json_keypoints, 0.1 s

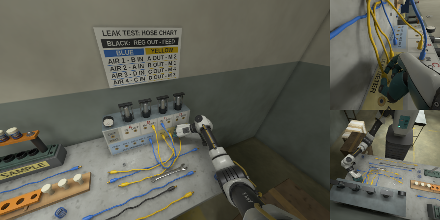R 611 -344 886, 71 5 -70, -1 100 6, 3, tips 18 33 107, 19 59 109, 6 43 65, -10 41 57, -21 39 53. Base. Head -22 33. Camera 83 -38 1498, 77 -31 -56, -38 -93 0
{"arm": {"points": [526.3, -349.6, 970.5, 611.3, -355.2, 885.3, 611.0, -332.4, 886.6], "thumb": [18.2, 33.5, 106.6], "index": [18.7, 59.4, 108.6], "middle": [6.2, 43.3, 65.3], "ring": [-9.6, 40.5, 57.4], "little": [-21.1, 39.3, 52.6]}, "base": [0.0, 0.0, 0.000], "head": [-0.385, 0.578]}

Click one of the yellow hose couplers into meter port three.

{"arm": {"points": [535.4, -352.1, 973.3, 620.6, -353.2, 888.2, 619.7, -333.3, 889.3], "thumb": [21.1, 58.6, 89.2], "index": [23.7, 33.9, 88.9], "middle": [6.2, 43.2, 63.6], "ring": [-9.7, 40.8, 56.9], "little": [-21.1, 40.2, 51.5]}, "base": [0.1, 0.0, 0.000]}
